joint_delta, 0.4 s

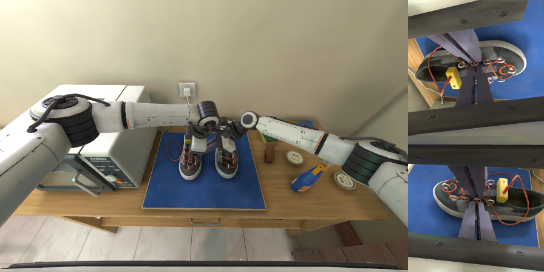R joints 63 27 -83 73 108 -50 -64, 514 17 86, -1 70 -71, 100 3 1, 5. L joints 81 8 -100 80 -112 87 -14, 511 51 101, 20 23 -95, -98 1 -21, 5. Torso joints 363. Base. Head 0 49. Camera 148 0 609, 66 0 -75, 0 -100 0

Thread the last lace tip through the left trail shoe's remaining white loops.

R500500500501500500501495 L499501499501499498496515 B500500500 E500500
